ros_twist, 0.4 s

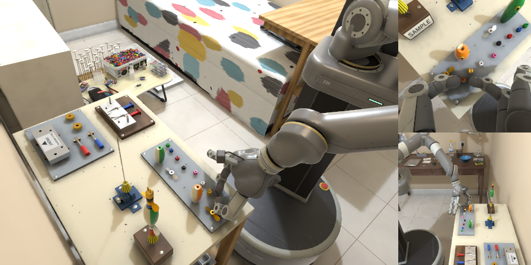R 524 -127 26, 21 -42 -88, -87 -50 3, 16, tips 0 -21 158, 30 117 163, 0 18 160, -30 117 163. Base. Camera 888 0 623, -62 -34 -71, -56 82 9

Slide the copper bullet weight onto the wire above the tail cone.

twist: {linear: {x: 0.000, y: -0.002, z: -0.016}, angular: {x: 0.00, y: 0.00, z: 0.00}}
gripper: {position: 0.003}
thumb: {thumb_x: 0.000, thumb_y: 0.013, thumb_z: 0.000}
index: {index_x: 0.000, index_y: 0.000, index_z: 0.000}
middle: {middle_x: 0.000, middle_y: -0.016, middle_z: 0.000}
ring: {ring_x: 0.000, ring_y: 0.000, ring_z: 0.000}
cmd_vel: {linear: {x: 0.000, y: 0.000}, angular: {z: 0.000}}
